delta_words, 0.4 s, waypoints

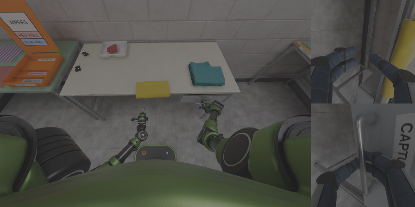R 472 920 492, -2 62 79, -1 -79 62, 0, tips 0 -9 144, 12 4 145, -12 4 146. L -101 819 351, -1 64 77, -1 -77 64, 22, tips 0 20 146, 12 -19 147, -12 -19 147. Base. Head 0 62. Camera 1575, 0 88 47, 100 0 0

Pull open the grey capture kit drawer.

R up 2 near 1 tipright 1t500527483i500479488m500478487 L left 1 near 1 tipaway 0 open 1t500500499i500500500m500500500 B500500500 E500500
